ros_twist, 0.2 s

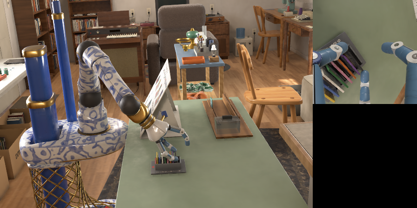R 402 -484 70, 65 -4 -76, 31 -89 32, 66, tips 0 -42 147, 35 20 146, -36 20 146. Base. Camera 221 -1841 721, 8 94 -32, 99 -10 -6

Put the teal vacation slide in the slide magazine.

twist: {linear: {x: 0.041, y: 0.065, z: 0.094}, angular: {x: 0.08, y: 0.04, z: 0.00}}
gripper: {position: 0.067}
thumb: {thumb_x: 0.000, thumb_y: 0.000, thumb_z: 0.000}
index: {index_x: 0.000, index_y: 0.000, index_z: 0.000}
middle: {middle_x: 0.000, middle_y: 0.000, middle_z: 0.000}
cmd_vel: {linear: {x: 0.000, y: 0.000}, angular: {z: 0.00}}
